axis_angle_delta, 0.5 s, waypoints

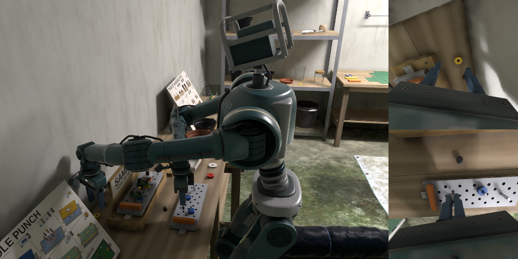R 281 102 70, -1 -1 -100, 17 -99 0, 7. L 592 172 81, 0 1 -100, 86 -51 0, 57. Base. Camera 50 1036 781, 17 -90 -40, -98 -18 -2

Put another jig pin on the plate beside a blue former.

right position: 0.0 0.0 -0.4; rotation: 0.96 -0.18 -0.23 0.1; gripper: 0.0
left position: 0.0 0.0 0.0
